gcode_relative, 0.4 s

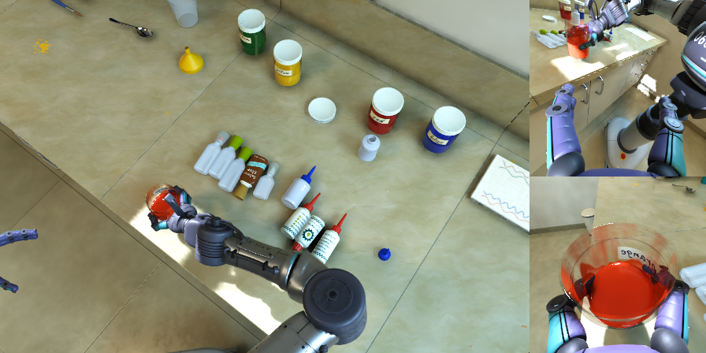R 389 -125 69, 65 59 -47, 67 -74 0, 49, tips 0 -29 95, 8 30 96, -8 33 97. L 302 106 123, -20 -92 -33, -97 14 20, 83, tips 0 50 96, 8 -49 97, -8 -49 97. Camera 66 -311 840, 41 -2 -91, -13 -99 -4

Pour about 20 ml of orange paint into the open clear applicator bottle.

T1 G91 G1 X6.1 Y-59.8 Z45.4 A-5.2 B2.6 C-10.6 S33.9
